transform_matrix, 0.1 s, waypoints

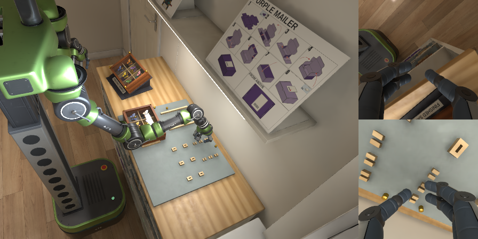R 698 -255 870, 11 8 -99, -62 79 0, 22, tips 0 -20 145, 12 19 147, -12 18 146. L 199 539 907, 0 0 -100, 70 71 0, 22, tips 0 20 145, 12 -19 146, -12 -19 147. Base. Camera 108 -903 1982, 36 56 -75, 90 -42 11
right matrix: -0.780 -0.616 0.108 0.698 -0.611 0.788 0.079 -0.255 -0.134 -0.005 -0.991 0.870; gripper: 0.022; thumb: 0.000 -0.020 0.145; index: 0.012 0.019 0.147; middle: -0.012 0.018 0.146
left matrix: -0.711 0.703 0.004 0.199 0.703 0.711 -0.002 0.539 -0.004 0.001 -1.000 0.907; gripper: 0.022; thumb: 0.000 0.020 0.145; index: 0.012 -0.019 0.146; middle: -0.012 -0.019 0.147
base: 0.000 0.000 0.000

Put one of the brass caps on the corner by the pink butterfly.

right matrix: -0.780 -0.616 0.110 0.722 -0.611 0.788 0.079 -0.266 -0.135 -0.005 -0.991 0.868
left matrix: -0.711 0.703 0.003 0.199 0.703 0.711 -0.003 0.539 -0.004 0.000 -1.000 0.907; gripper: 0.021; thumb: 0.000 0.019 0.146; middle: -0.012 -0.018 0.146
